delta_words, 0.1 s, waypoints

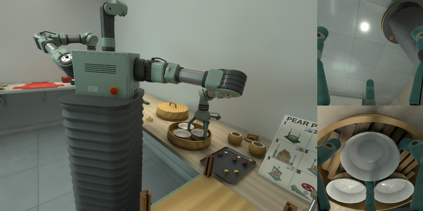R 274 428 839, 0 100 0, -79 0 -62, 108, tips 0 -62 147, 54 31 147, -54 31 146. L -489 140 1184, 0 100 0, 99 0 -14, 142, tips 0 82 147, 71 -41 147, -71 -41 147. Base. Camera 490, 2 30 95, 100 -5 0

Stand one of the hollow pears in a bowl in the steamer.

R right 1 up 19 tipaway 0 open 1t500500501i500500500m500500500 L up 1 B499500500
